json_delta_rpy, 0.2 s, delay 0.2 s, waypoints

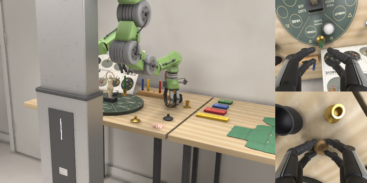R 476 -213 17, 0 0 -100, -67 -74 0, 22, tips 19 -18 145, 18 20 146, -18 18 145, -18 -20 146. L 504 94 165, 1 0 -100, 18 98 0, 31, tips 18 23 147, 18 -24 147, -18 -23 146, -18 23 146. Base. Camera -1116 -900 563, 84 48 -27, 50 -87 1

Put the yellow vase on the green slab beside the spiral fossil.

{"right": {"position": {"x": -9.9, "y": 17.4, "z": 30.0}, "rotation": {"roll": 0.0, "pitch": -0.1, "yaw": -0.1}, "grip": 0.05, "thumb": {"thumb_x": -0.4, "thumb_y": 8.9, "thumb_z": -3.6}, "index": {"index_x": 0.0, "index_y": -18.0, "index_z": -7.0}, "middle": {"middle_x": 0.0, "middle_y": -13.0, "middle_z": -5.4}, "ring": {"ring_x": 0.0, "ring_y": 15.9, "ring_z": -6.2}}, "left": {"position": {"x": -3.8, "y": 67.0, "z": 0.0}, "grip": 0.52, "thumb": {"thumb_x": 0.0, "thumb_y": 18.0, "thumb_z": 0.1}, "index": {"index_x": 0.0, "index_y": -17.2, "index_z": 0.1}, "middle": {"middle_x": 0.0, "middle_y": -17.3, "middle_z": 0.0}, "ring": {"ring_x": 0.0, "ring_y": 17.5, "ring_z": 0.1}}, "base": {"forward": -0.4, "left": 0.0, "turn_left": 0.0}}
